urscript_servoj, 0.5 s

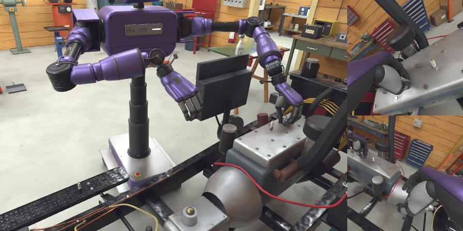R joints 77 29 -77 113 50 -70 74, 713 34 1019, -6 30 -95, 96 27 3, 66, tips 26 36 218, 37 128 220, 7 128 219, -22 129 212, -48 132 191. L joints 104 62 -121 91 59 -46 67, 860 641 892, 0 -1 -100, -94 -33 0, 9, tips 26 -65 217, 37 -99 219, 6 -101 219, -22 -95 212, -48 -99 192. Torso joints 492. Camera 1799 -674 1677, -77 43 -47, 46 88 5
servoj([1.3476, 0.5086, -1.3377, 1.9695, 0.8705, -1.2179, 1.2868]) # right
rq_move(155) # right
set_thumb([0.026, 0.036, 0.218]) # right
set_index([0.037, 0.128, 0.220]) # right
set_middle([0.007, 0.128, 0.219]) # right
set_ring([-0.022, 0.129, 0.212]) # right
set_little([-0.048, 0.132, 0.191]) # right
servoj([1.8086, 1.0839, -2.1173, 1.5944, 1.0246, -0.8099, 1.1649]) # left
rq_move(241) # left
set_thumb([0.026, -0.065, 0.217]) # left
set_index([0.037, -0.099, 0.219]) # left
set_middle([0.006, -0.101, 0.219]) # left
set_ring([-0.022, -0.095, 0.212]) # left
set_little([-0.048, -0.099, 0.192]) # left
set_torso([0.492])

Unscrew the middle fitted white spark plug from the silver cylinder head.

servoj([1.3431, 0.5086, -1.3402, 1.9679, 0.8658, -1.2138, 1.2872]) # right
set_thumb([0.026, 0.035, 0.218]) # right
set_index([0.036, 0.127, 0.220]) # right
set_middle([0.007, 0.128, 0.220]) # right
servoj([1.7514, 0.8549, -2.0707, 1.4575, 1.0596, -1.3556, 1.9158]) # left
rq_move(255) # left
set_thumb([0.029, -0.086, 0.210]) # left
set_index([0.036, -0.088, 0.215]) # left
set_middle([0.008, -0.094, 0.216]) # left
set_torso([0.494])
